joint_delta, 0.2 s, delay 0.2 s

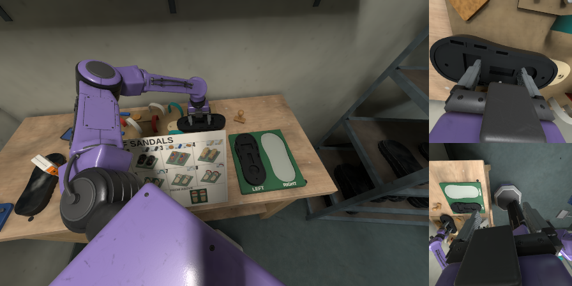R joints 156 50 57 97 80 136 -151, 420 -260 449, 0 0 -100, -62 -78 0, 94. L joints 112 57 41 85 -54 -71 -102, 530 413 38, 0 0 -100, -63 77 0, 81. Torso joints 825. Base. Head 34 55. Camera 110 40 649, 47 32 -82, 56 -83 0

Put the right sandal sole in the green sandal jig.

R501502500502500501500500 L597519490535544407544494 B500500500 E500500
